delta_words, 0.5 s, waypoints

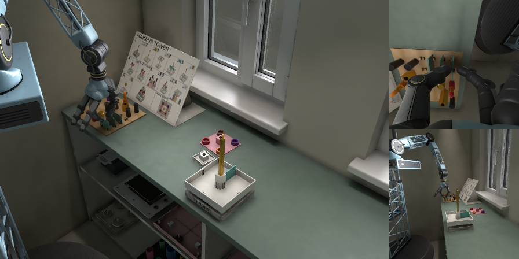R -367 928 1355, 0 100 -1, -68 -1 -73, 12, tips 0 -19 176, 30 125 156, 0 16 178, -30 124 157. Base. Camera 1009, 0 59 80, 100 0 0

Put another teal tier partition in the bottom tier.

R left 1 down 25 away 1 tipaway 0 close 9t500505500i500500500m500495500r500500500 B500500500
